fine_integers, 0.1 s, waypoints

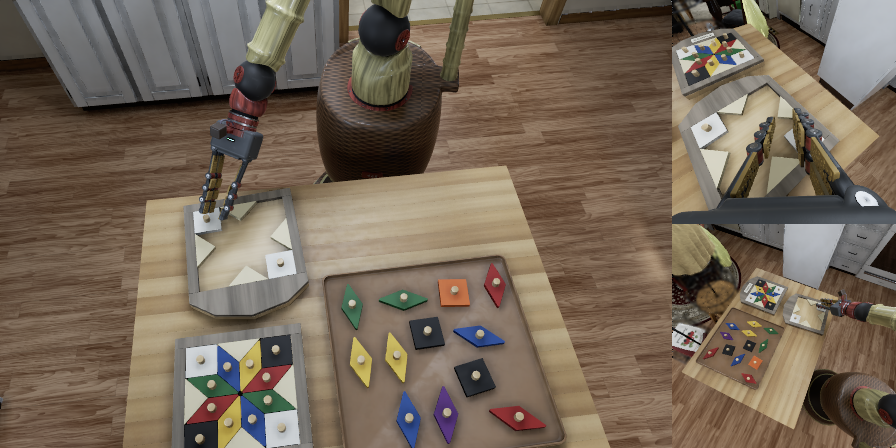R 553 -320 96, 70 -26 -67, -33 -94 1, 29. Base. Camera 1160 16 1025, -54 -7 -84, -11 99 -1
55284,-31952,9594,27044,-4589,11972,2870,0,0,0

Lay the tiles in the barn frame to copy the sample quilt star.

60184,-20219,11635,27485,-1995,13464,3983,24,57,1
